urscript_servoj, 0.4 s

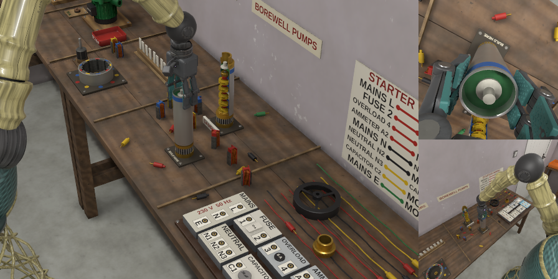R joints 149 -10 -5 114 20 -38 168, 675 -195 217, 0 1 -100, 5 100 1, 57. Torso joints 639. Base. Camera -386 -1409 1248, 56 58 -59, 72 -70 -1
servoj([2.6062, -0.1777, -0.0840, 1.9843, 0.3424, -0.6607, 2.9305])
rq_move(124)
set_torso([0.639])
set_base([0.000, 0.000, 0.0000])

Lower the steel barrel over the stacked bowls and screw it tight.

servoj([2.6034, -0.1906, -0.0854, 1.9854, 0.3422, -0.6568, 2.9379])
rq_move(96)
set_base([0.000, 0.000, 0.0004])
